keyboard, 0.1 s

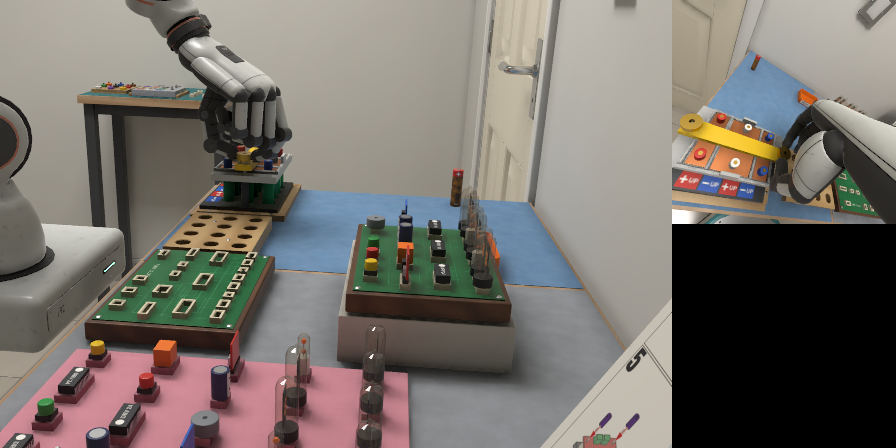R -135 249 1078, 0 100 0, 95 0 -32, 10, tips 24 43 155, 25 87 157, 9 61 105, -14 57 94, -31 55 85. Base. Camera 338, 1 31 95, 100 -4 0

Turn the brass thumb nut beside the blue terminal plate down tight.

> e10 x10 thumb 0 3 -1 index 1 -3 -1 middle 0 0 -2 ring 0 0 -2 little 0 0 -2
